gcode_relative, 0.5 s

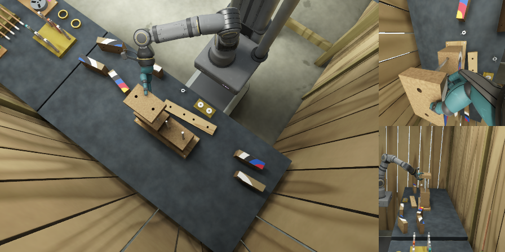R 516 -89 354, 75 66 2, 3 -1 -100, 28, tips 12 17 104, 17 58 105, 3 58 105. Base. Camera 665 227 1296, -16 -11 -98, -60 80 0

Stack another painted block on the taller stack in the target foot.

G91 G1 X-0.2 Y0.5 Z-29.6 A0.0 B0.0 C0.0 S13.7
